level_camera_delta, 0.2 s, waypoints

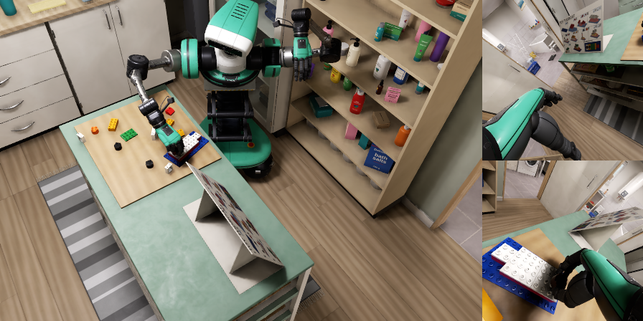R -257 1346 1148, 0 100 1, 78 0 -63, 24, tips 15 25 125, 24 63 126, 6 64 125, -10 43 56, -22 42 51. L 249 1134 1419, 0 100 -1, -6 1 100, 96, tips 15 12 123, 21 -106 124, 4 -106 125, -13 -107 122, -28 -104 102. Base. Camera 1412, 1 78 63, 100 -1 0

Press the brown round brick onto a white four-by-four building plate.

R500502501500500500485t502524493i498487496m500489496r500500500l500500500 L500500499500500500500t500500500 B500500500
